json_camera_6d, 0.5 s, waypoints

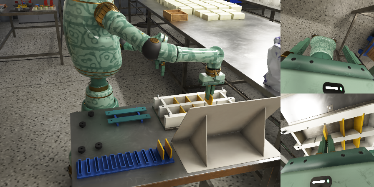R 334 15 1303, -1 88 47, -97 10 -21, 5. L 130 -154 1794, -1 88 47, 24 46 -86, 110. Base. Camera 1545, 1 -88 -47
{"right": {"position": [0.334, 0.015, 1.303], "rotation": [0.237, 0.460, -0.856, -0.972, 0.102, -0.214], "gripper": 0.005}, "left": {"position": [0.130, -0.154, 1.794], "rotation": [0.971, -0.107, 0.213, 0.238, 0.460, -0.856], "gripper": 0.110}, "base": [0.000, 0.000, 0.000]}

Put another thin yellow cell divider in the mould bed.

{"right": {"position": [0.334, 0.023, 1.306], "rotation": [0.238, 0.454, -0.859, -0.971, 0.108, -0.212], "gripper": 0.000}, "left": {"position": [0.129, -0.154, 1.794], "rotation": [0.971, -0.106, 0.213, 0.238, 0.459, -0.856], "gripper": 0.110}, "base": [0.000, 0.000, 0.000]}
